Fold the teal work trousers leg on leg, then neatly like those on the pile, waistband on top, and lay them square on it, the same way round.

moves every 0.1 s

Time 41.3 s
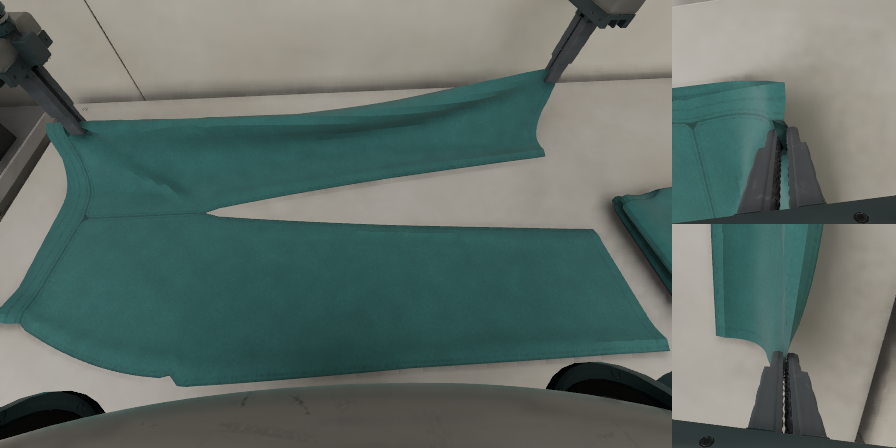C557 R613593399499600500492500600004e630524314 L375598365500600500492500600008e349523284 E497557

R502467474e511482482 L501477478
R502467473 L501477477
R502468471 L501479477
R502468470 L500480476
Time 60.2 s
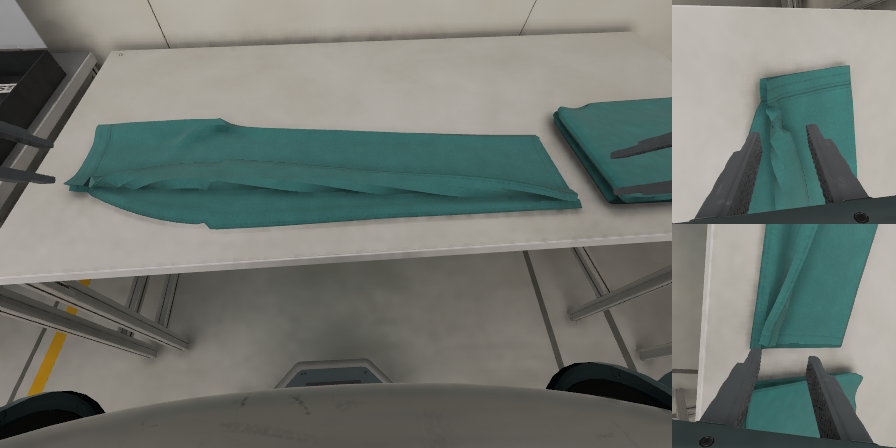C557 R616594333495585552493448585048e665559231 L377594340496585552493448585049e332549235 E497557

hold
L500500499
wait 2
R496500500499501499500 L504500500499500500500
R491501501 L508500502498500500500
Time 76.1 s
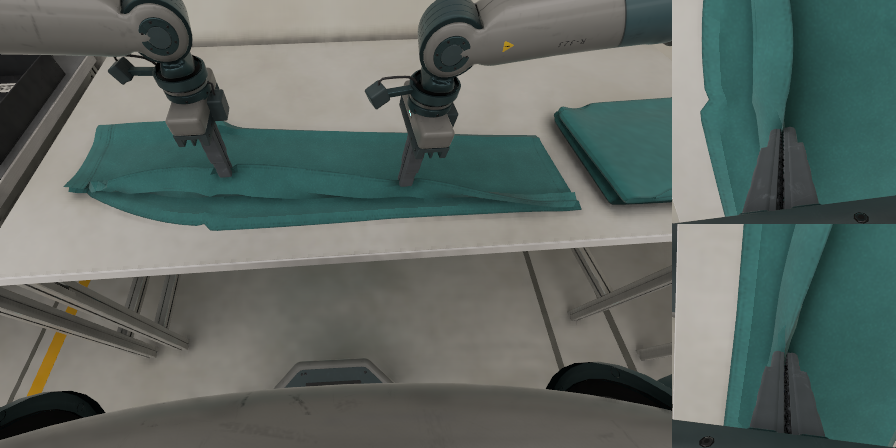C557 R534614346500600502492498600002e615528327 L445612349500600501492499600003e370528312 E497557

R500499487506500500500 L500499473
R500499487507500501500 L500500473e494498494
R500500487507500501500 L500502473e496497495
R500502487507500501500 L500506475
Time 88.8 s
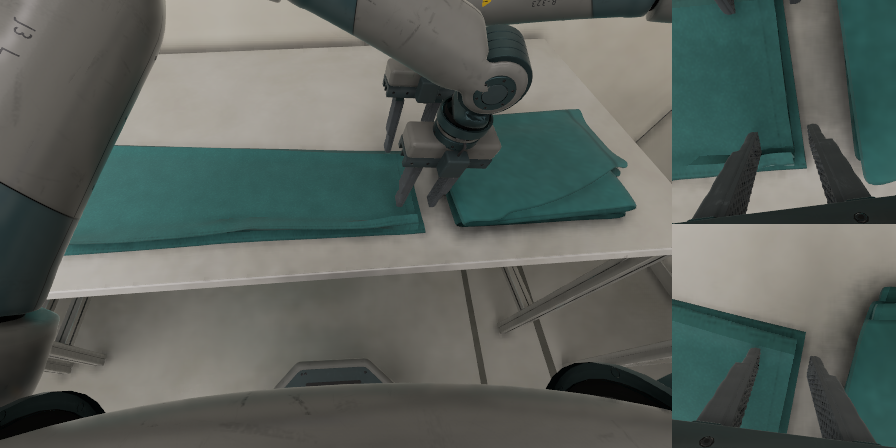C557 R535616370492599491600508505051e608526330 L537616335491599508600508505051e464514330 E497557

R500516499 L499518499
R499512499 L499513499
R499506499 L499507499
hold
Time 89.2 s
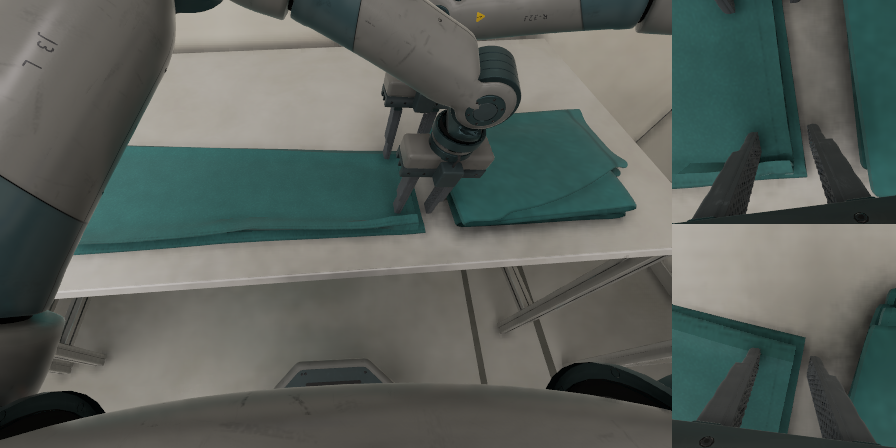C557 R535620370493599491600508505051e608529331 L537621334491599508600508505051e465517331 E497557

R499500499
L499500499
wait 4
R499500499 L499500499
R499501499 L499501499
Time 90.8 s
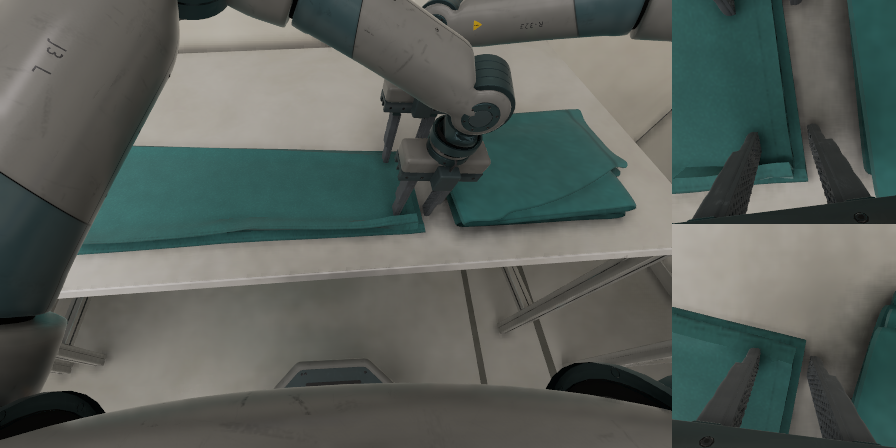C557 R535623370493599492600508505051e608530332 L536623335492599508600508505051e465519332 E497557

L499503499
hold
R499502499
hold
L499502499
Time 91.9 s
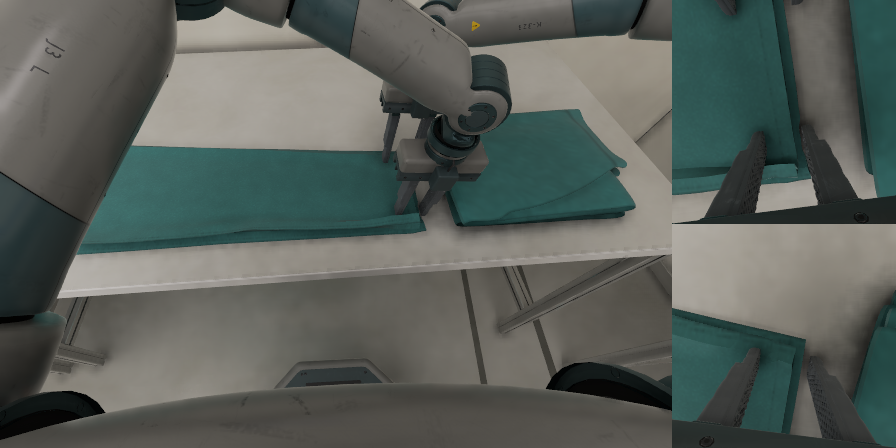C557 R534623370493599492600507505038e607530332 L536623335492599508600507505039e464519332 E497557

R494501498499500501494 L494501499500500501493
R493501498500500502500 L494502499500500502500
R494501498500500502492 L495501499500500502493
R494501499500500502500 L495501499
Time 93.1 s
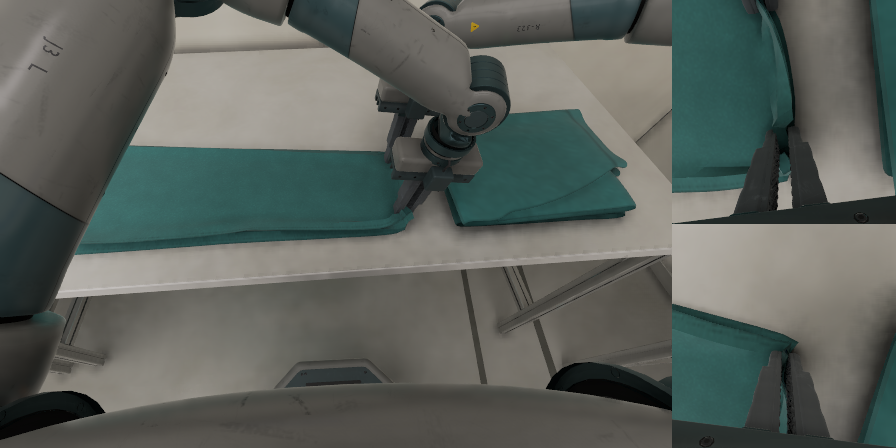C557 R530623369487599491599513505007e608532332 L532623335486599508599513505011e465518332 E497557

R498502499 L498502498500500501495
L499502498500500500500
hold
hold
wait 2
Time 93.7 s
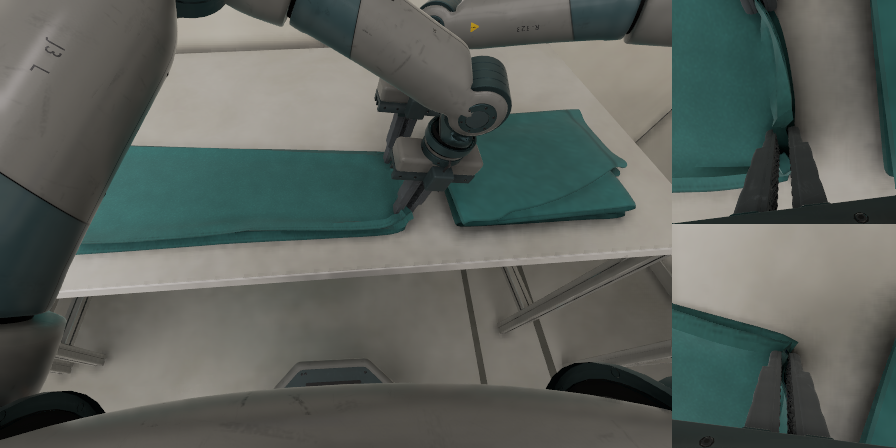C557 R530623369487599491599514505007e608532332 L532623335486599508599514505011e465519332 E497557

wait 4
R499498500 L498497498
R498493499 L497493498
R497485499500500501500 L496485498499499500500
R495476499500500501495 L495477498
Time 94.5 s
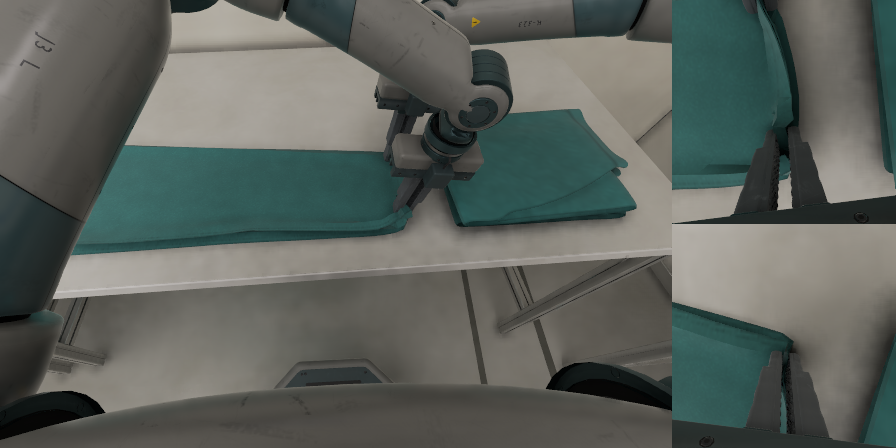C557 R529621369486599491599514505006e608531332 L531620334486599507599514505011e464517331 E497557

R494469499500500500500 L493469498
R491464499500500499500 L490465498500500499500
R489463498500500498500 L488462498500500498500
R486462499500500497500 L486462498500500497500e476477495
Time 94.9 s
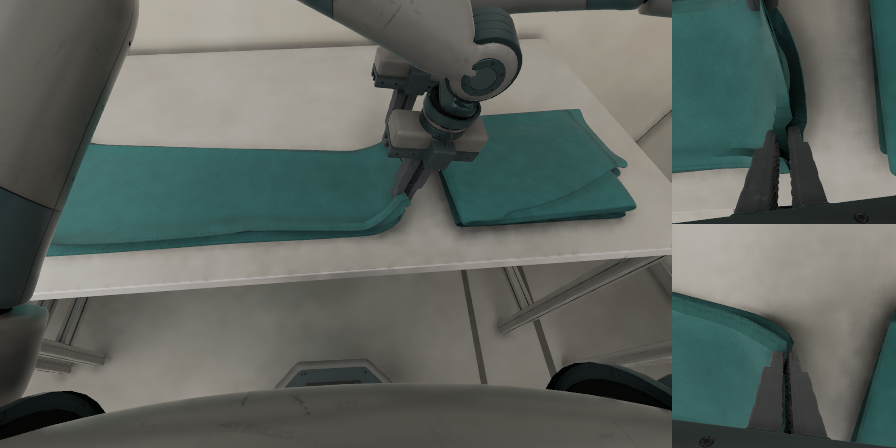C557 R527609369487599491599513505004e606526331 L528609334487599507599512505011e459511331 E497557

R485462498500500497500 L485462499
R484463498500500496500 L484464498500500497500
R482464498500500496500 L482464498500500497500
R481464498500500495500e473476504 L480465498500500496500
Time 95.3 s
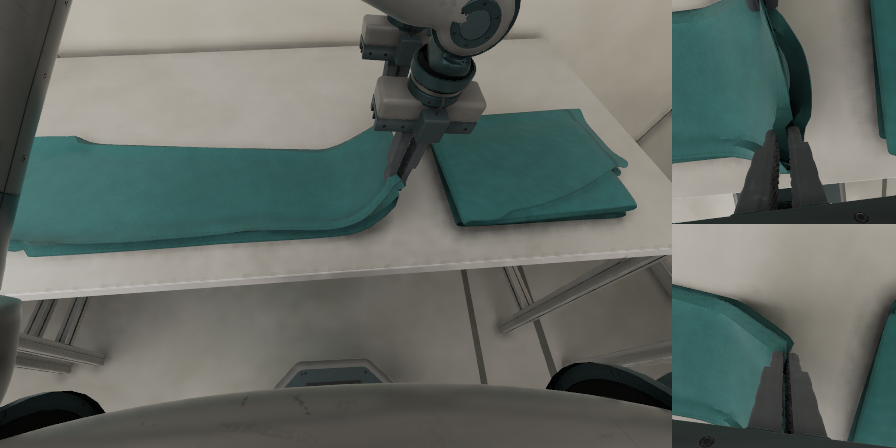C557 R521597369491599491599509505004e601518332 L523597334491599507599509505011e450503329 E497557

R478466498500500495500e471475503 L479465498500500495500
R477466498501500495500e469477503 L477467498500500495500
R476468497501500494500e466480504 L476468497500500495500
R475469498501500494500e464482504 L475470497500499494500
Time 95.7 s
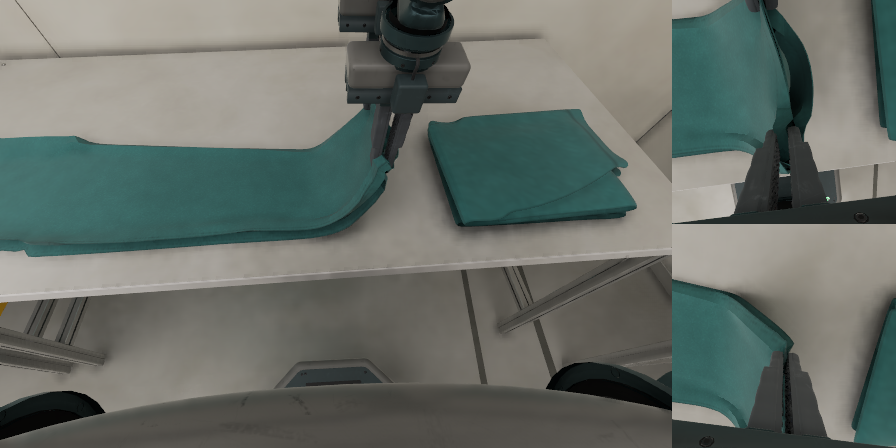C557 R514586368497600492600503505004e591510333 L516586334497600507600503505011e438498326 E497557

R475473498500500494500e462483504 L475474497500499494500
R476478498500500494500 L476478498500500494500
R480484498500500495500 L480484498500500496500
R485488498501500496500 L486488498500500497500
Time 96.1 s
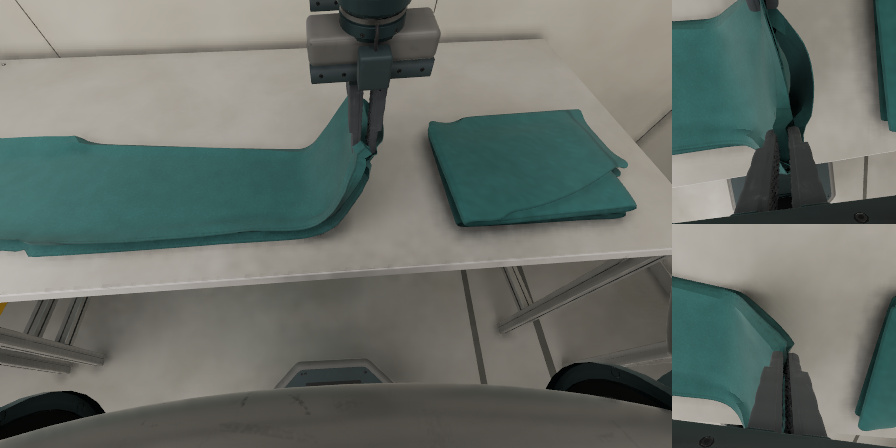C557 R507580368504600492600497505004e580505333 L509580333503600508600496506011e425495324 E497557

L492493498
R497496499
R500498499500500500500
hold
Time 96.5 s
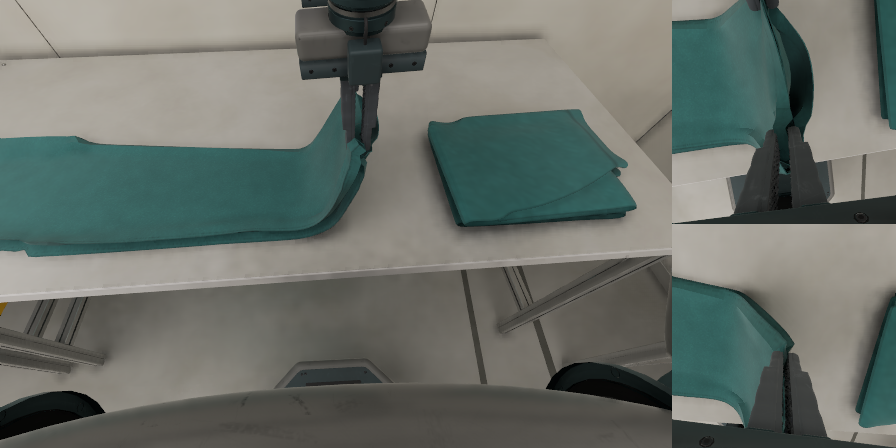C557 R506578368505600492600495505004e577504333 L507578333504600508600495506011e422495323 E497557

hold
L500499499
hold
hold
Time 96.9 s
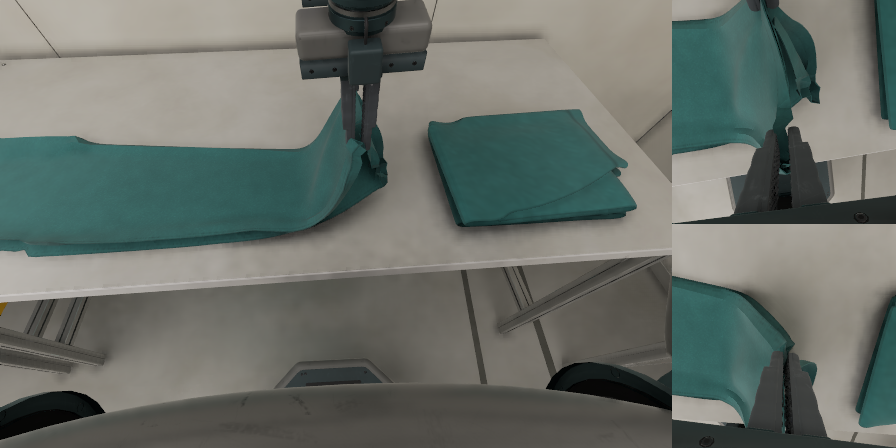C557 R506578368505600492600495505004e577504333 L507578333504600508600495506011e422495323 E497557

hold
hold
hold
hold
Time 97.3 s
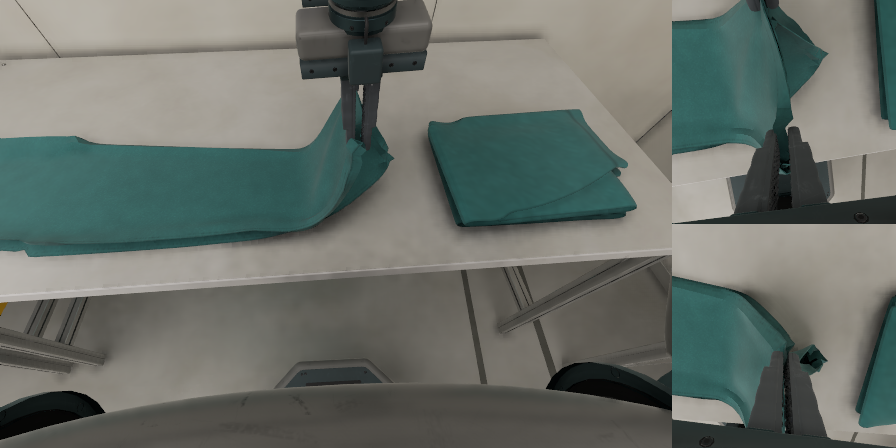C557 R506578368505600492600495505004e577504333 L508578333504600508600495506011e422495323 E497557

hold
hold
hold
hold
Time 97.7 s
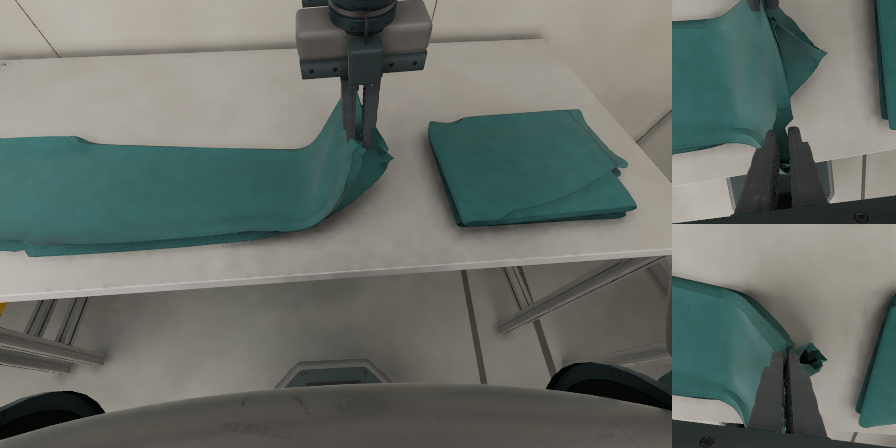C557 R506578368505600492600495505004e577504333 L508578333504600508600495506011e422495323 E497557

hold
hold
hold
hold
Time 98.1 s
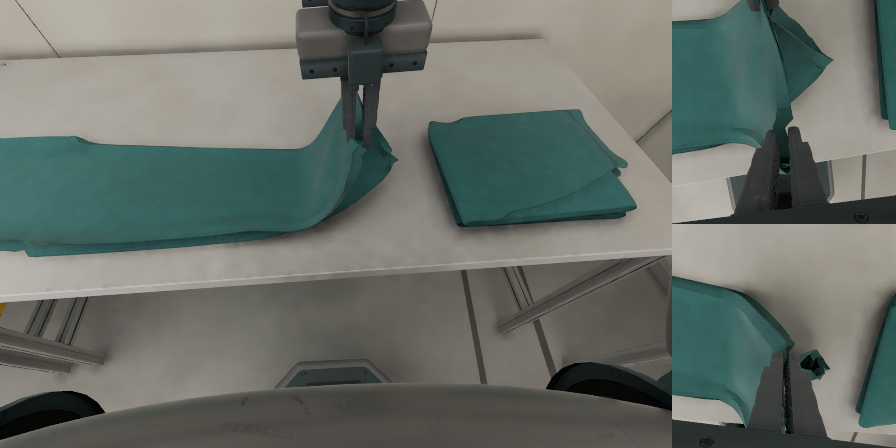C557 R506578368505600492600495505004e577504333 L508578333504600508600495506011e422495323 E497557

hold
B500501500
B500506500
B500515500
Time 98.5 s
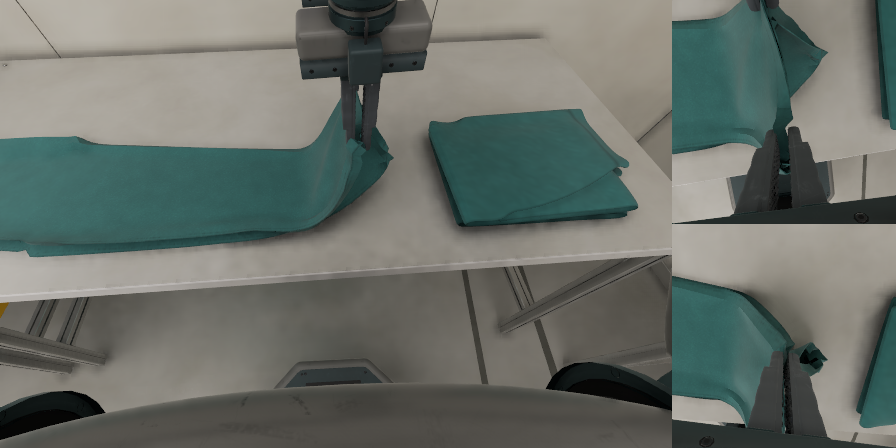C557 R506578368505600492600496505004e577504333 L507578333504600508600496506011e421495323 E497557

B499526499
B499537499
B499546500
B499554500
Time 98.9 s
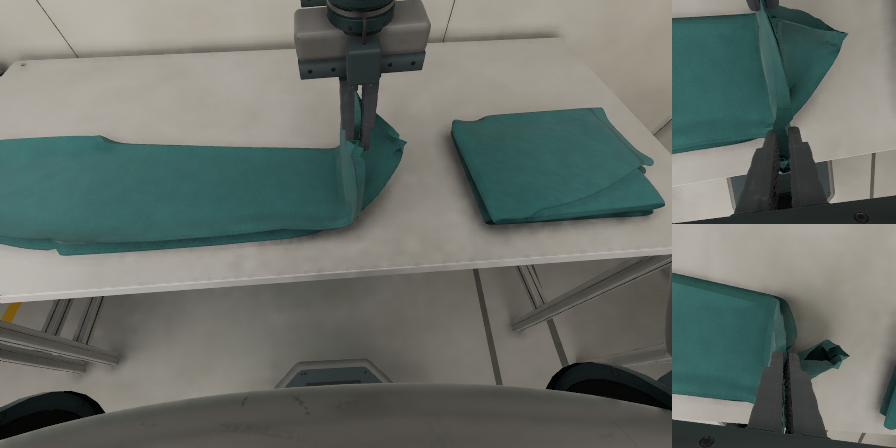C557 R505578368505600492600496505004e579504334 L507578333504600508600495506011e424495323 E497557

B498560500
B498566499
B499570500
B499572500
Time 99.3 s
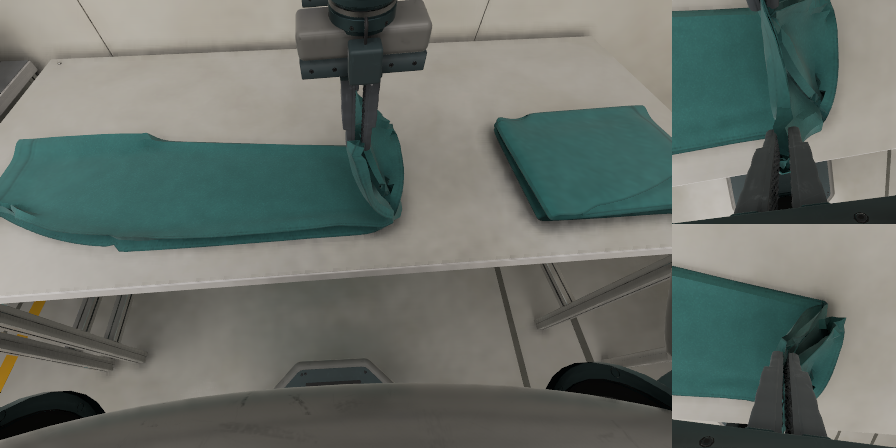C557 R506578368505600492600496505004e581504334 L507578333504600508600496506011e425495323 E497557

B498572500
B498571499
B499569500
B499564500
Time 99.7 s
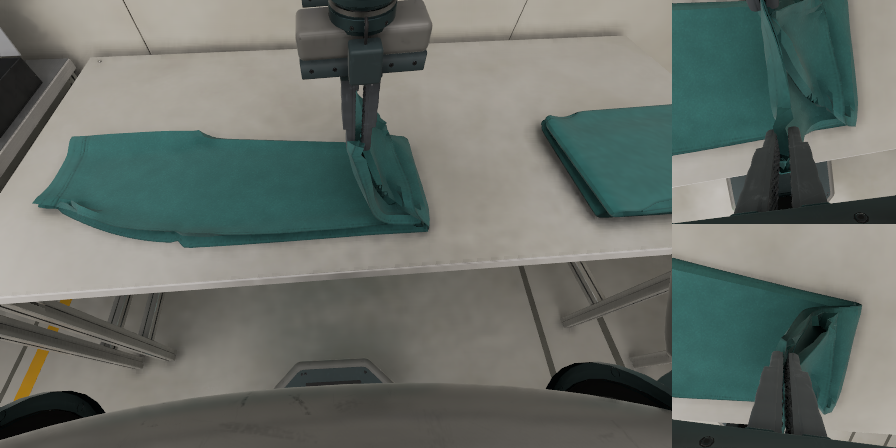C557 R506578368505600492600495505004e581504334 L508578333504600508600495506011e425495323 E497557

B498558500
B498550499
B499542500
B500532500
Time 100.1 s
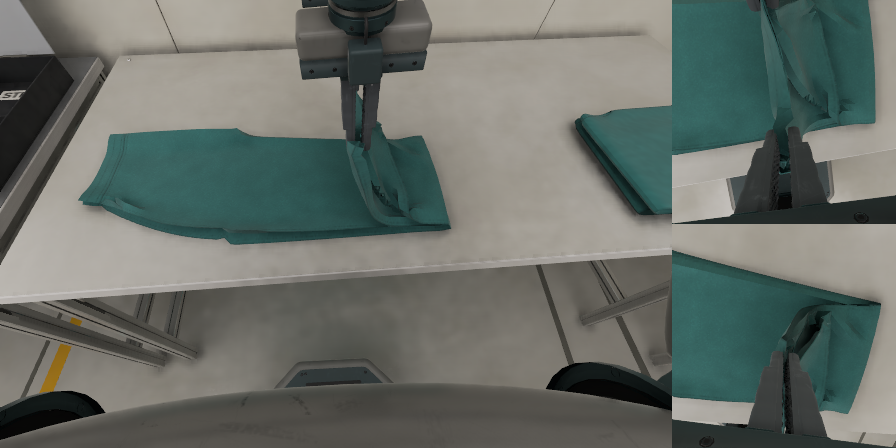C557 R506578368505600492600495505004e580504334 L508578333505600508600495506011e424495323 E497557

B500522500
B500511500
hold
hold
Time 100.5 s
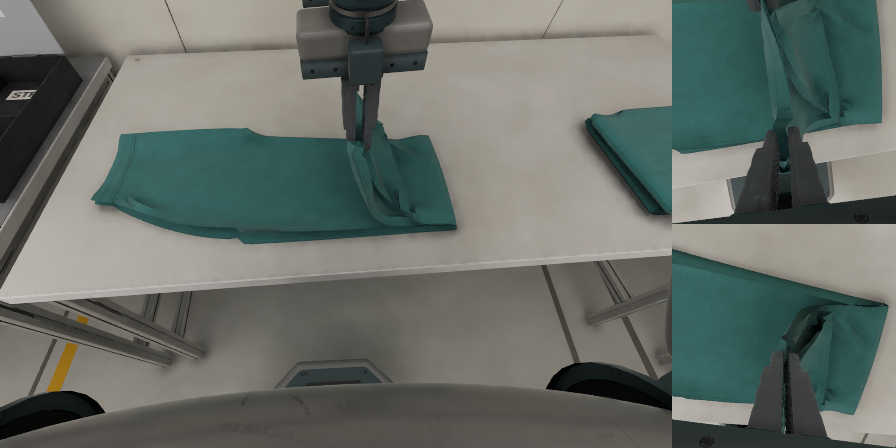C557 R506579368505600492600495505004e578504333 L508578333504600508600495506011e422495323 E497557

hold
hold
hold
hold
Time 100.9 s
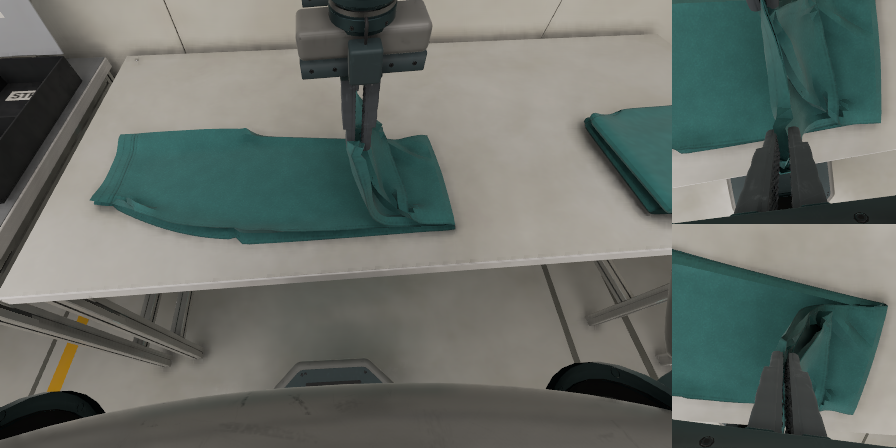C557 R506578368505600492600495505004e577504333 L508578333504600508600495506011e422495323 E497557

hold
hold
hold
R497501498500500499500 L497502498500500499500
R492504498500500497500 L493505498500500497500
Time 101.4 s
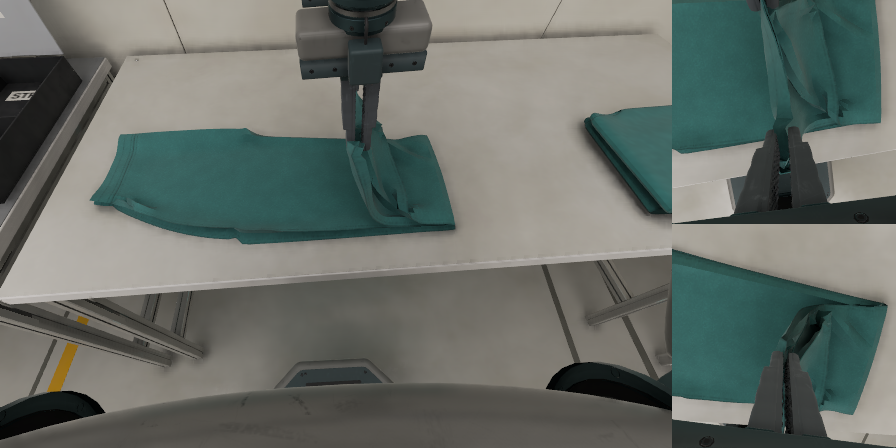C557 R506579368505600492600495505004e577504333 L507579333504600508600495506011e421495323 E497557

R486510498501500494500 L486510498501500494500
R481515498501500491500 L481514498501500491500
R478520497501500489500 L477520497501500489500
R476523497501500488500 L477523497501500488500
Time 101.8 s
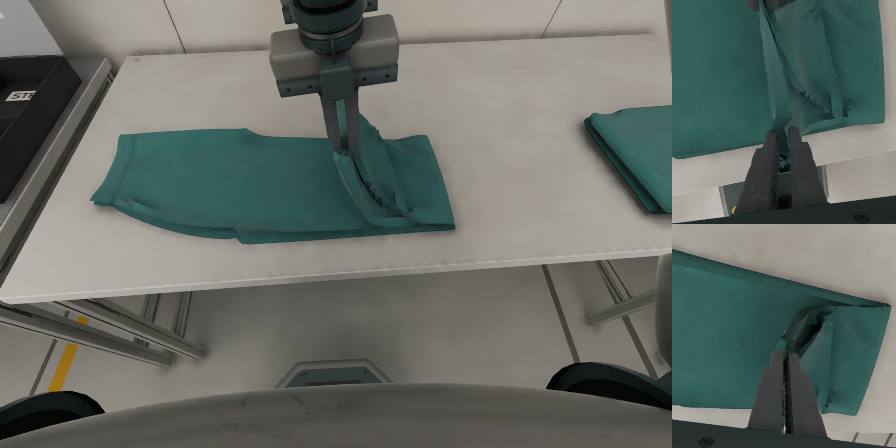C557 R501583368513599492599487505004e567505335 L502583333513599509599487506011e411499323 E497557

R477526497501499488500 L478527497501500488500
R480529497501499488500 L480529497501500489500
R482531497501500488500 L482532497501500489500
R484532497502500488500 L483532497501500489500e458536494
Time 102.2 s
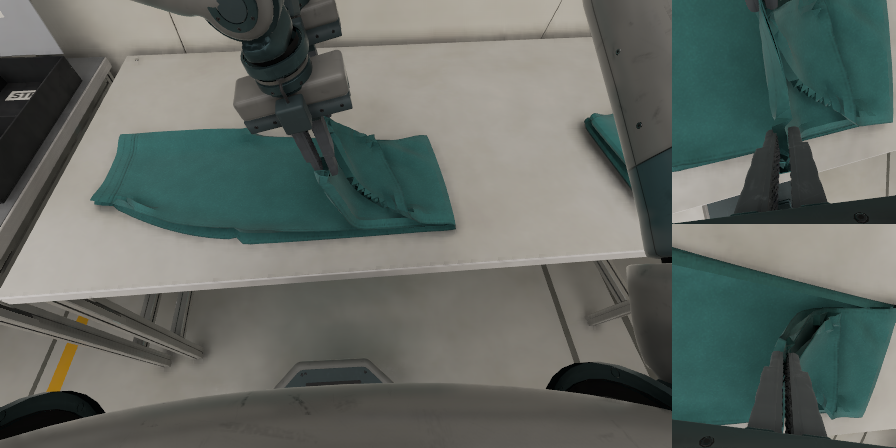C557 R494593367527596493596473506004e551509337 L496593332526596510596474506011e396510322 E497557

R485533498502500489500 L484533497500500489500e459538493
R486533498502500489500 L485533497500500489500e460539491
R487534498501500489500 L487534497500500489500e464542491
R488534497501500489500 L489534498501500489500
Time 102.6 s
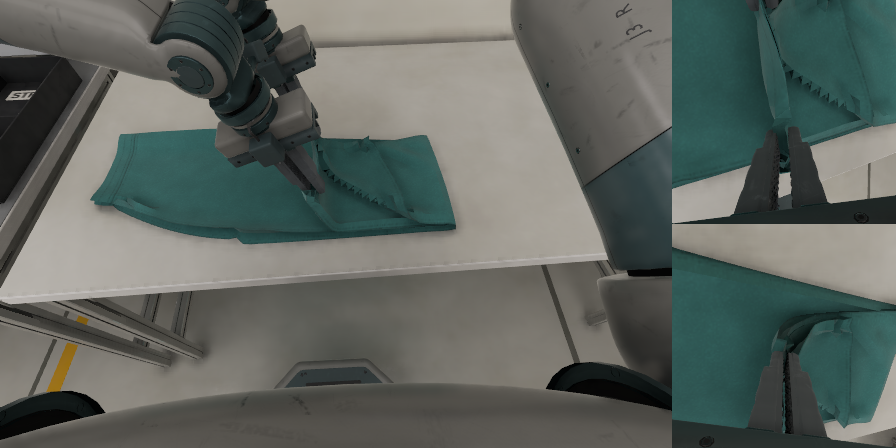C557 R489604367539592494592461505004e537517338 L490604332538592510592461505011e383522319 E497557

R490532497501500491500 L491532498501500491500
R493529498501499493500 L493529498501500493500
R496523498 L496523497
R499517498500500498500 L498517498500500498500
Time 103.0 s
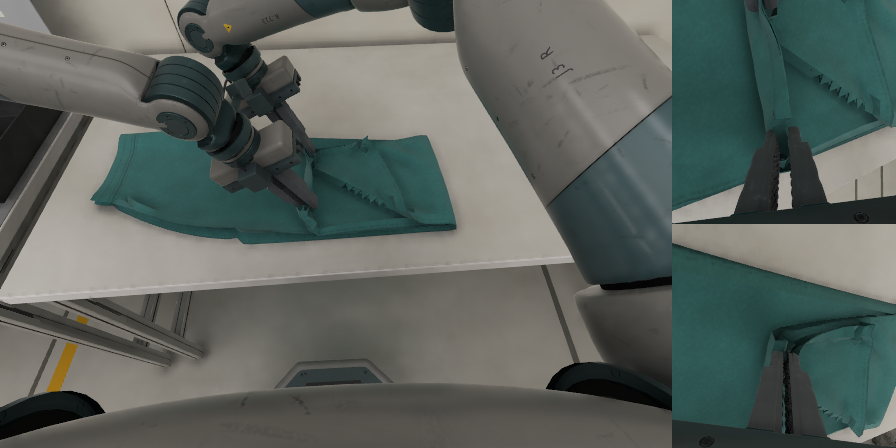C557 R486614366548588495588453505004e527525337 L488614331546588510588453505011e375534317 E497557

R500509498500500499500 L500509498500500499500
L500504499
hold
R501500499
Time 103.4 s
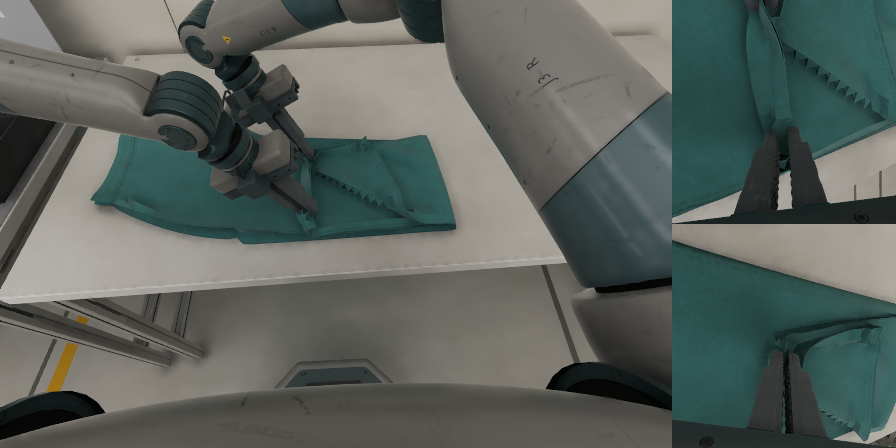C557 R485617366548587495587452505004e526527338 L487617331547587510588452505011e374536316 E497557

hold
hold
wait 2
R503499499 L502499499
hold
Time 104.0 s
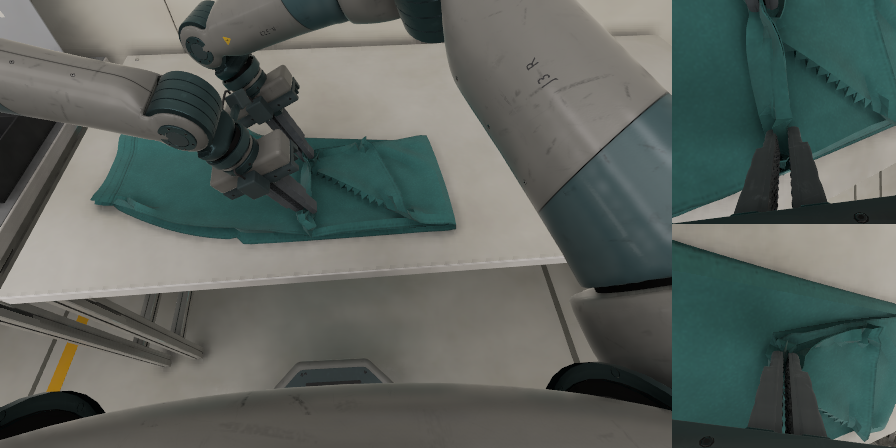C557 R485617366549587495587452505004e526527338 L487617331547587510588452505011e374536316 E497557

hold
hold
hold
R500499499500500500516 L501499499500500500510
R500498499500500500532 L500498499500500500525
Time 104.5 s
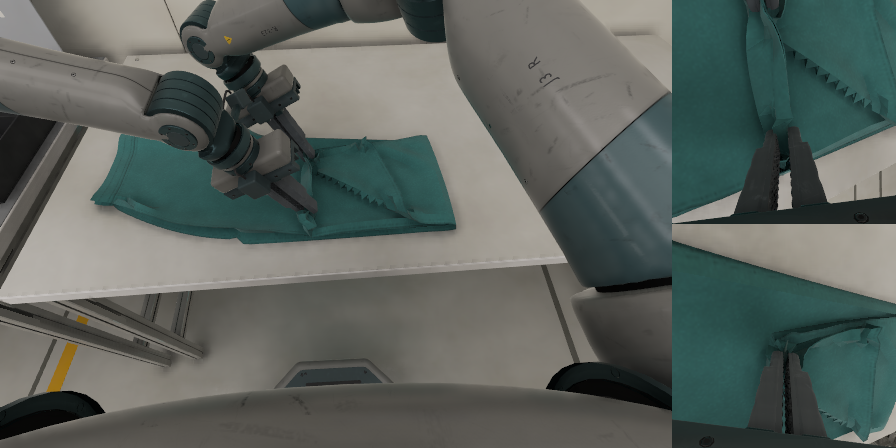C557 R486617366548587495587452505012e526527338 L487617331547587510588452505014e374536316 E497557

R499496499 L499496499
R498495499500500500512 L497495499501500500512
R496493499 L496493498
R494491499 L495491498
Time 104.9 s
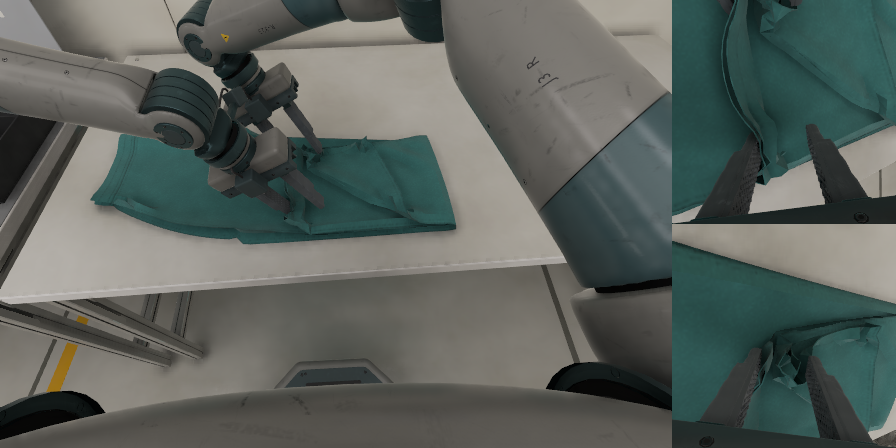C557 R485616366549587494587452505048e525527337 L486616331547587511588452505048e373536315 E497557

R492487498 L493487499
R491483498 L492483499e490488490
R490477498 L490478499e491484488
R491473498500500501503 L490474498500500500503
